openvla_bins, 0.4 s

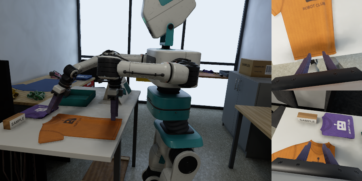R -486 110 1133, -51 83 23, 13 -19 97, 50. L -118 144 1091, -4 97 25, 13 -24 96, 50. Base. Camera 480, 4 -97 -24

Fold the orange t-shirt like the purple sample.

122 140 83 135 128 128 100 123 139 83 128 128 128 100 128 128 128
